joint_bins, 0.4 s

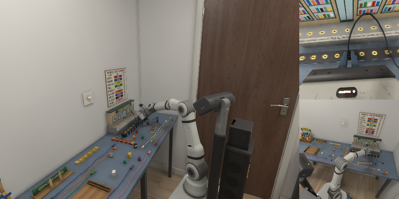R joints 17 12 99 42 36 -59, 675 -96 53, 70 19 -69, 26 -96 -1, 11. Torso joints 148. Base. Camera -205 836 622, 59 -76 -27, -79 -61 -1

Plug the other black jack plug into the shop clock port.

128 128 128 128 128 128 50 128 128 128 128
